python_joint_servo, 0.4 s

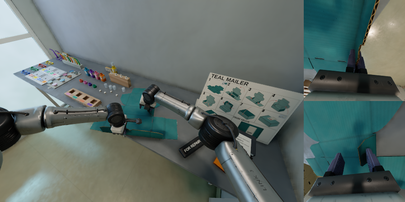R joints 80 5 -84 58 75 -70 62, 678 38 825, 25 21 -94, -13 -96 -25, 60. L joints 101 34 -119 103 95 -66 -32, 514 166 804, 0 0 -100, -99 13 0, 2. Torso joints 203. Head 0 47. Camera 240 0 1352, 68 0 -73, 0 -100 0
right.servo_j([1.397, 0.092, -1.463, 1.012, 1.301, -1.228, 1.088])
right.gripper.move(0.060)
left.servo_j([1.767, 0.600, -2.083, 1.799, 1.651, -1.146, -0.557])
left.gripper.move(0.002)
torso.move(0.203)
head.move(-0.001, 0.821)

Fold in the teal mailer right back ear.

right.servo_j([1.364, -0.015, -1.487, 0.864, 1.268, -1.209, 1.053])
left.servo_j([1.764, 0.597, -2.084, 1.798, 1.651, -1.147, -0.563])
left.gripper.move(0.000)
head.move(0.002, 0.821)
